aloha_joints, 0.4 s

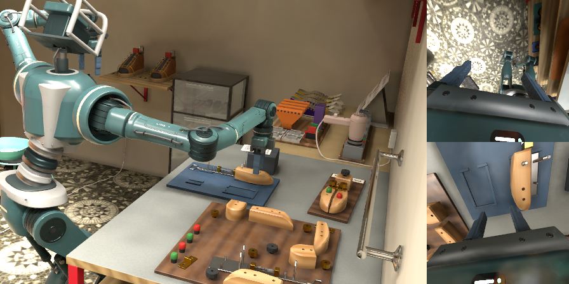R joints 72 62 -59 73 -103 103 -109, 499 -477 100, -1 -1 -100, 90 44 -1, 51. L joints 0 127 32 118 -43 96 -139, 301 288 316, 0 0 -100, 0 -100 0, 110. Torso joints 311. Base. Camera -756 -1481 728, 68 66 -32, 72 -69 7
[0.002, 2.209, 0.553, 2.051, -0.756, 1.671, -2.431, 1.00, 1.263, 1.082, -1.024, 1.280, -1.799, 1.795, -1.897, 0.47, 0.311, 0.000, 0.000, 0.000]

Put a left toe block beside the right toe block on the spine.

[0.002, 2.209, 0.553, 2.051, -0.756, 1.671, -2.431, 1.00, 1.188, 1.326, -0.996, 1.296, -1.726, 1.751, -2.103, 0.47, 0.311, 0.000, 0.000, 0.000]
